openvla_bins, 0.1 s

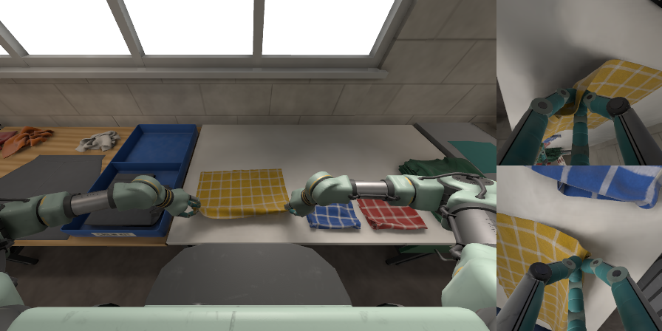R 176 172 667, -14 45 88, -31 82 -47, 0, tips 0 -5 146, 2 10 147, -9 -2 148. L -211 168 667, 36 39 85, -76 -40 51, 0, tips 0 6 147, 7 -5 149, -6 -2 148. Base. Head 0 49. Camera 1502, 0 -66 -75

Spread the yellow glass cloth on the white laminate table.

128 132 127 128 131 128 75 128 128 128 128 128 128 128 128 128 128 132 127 128 123 132 77 128 128 128 128 128 128 128 128 128 128 128 128 128 128
